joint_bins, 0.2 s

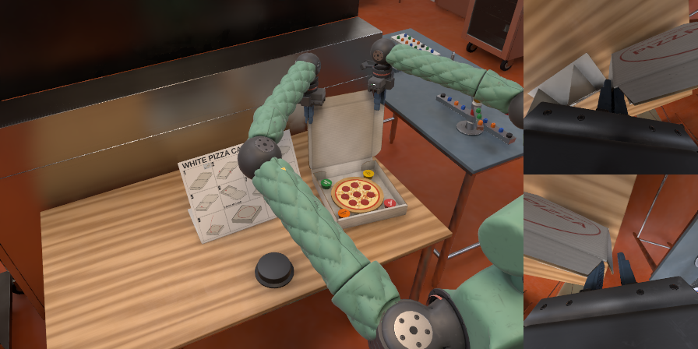R joints 105 19 -98 59 106 -99 1, 982 -100 1103, -9 -1 -100, 62 -78 -5, 25. L joints 110 25 -107 63 112 -94 2, 973 177 1099, -9 -1 -100, -55 -84 5, 2. Torso joints 590. Base. Camera -331 587 2023, 75 -12 -65, -22 -97 -6

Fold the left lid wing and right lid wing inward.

136 124 129 120 132 120 125 58 128 128 128 128 128 128 128 2 128 128 128 128
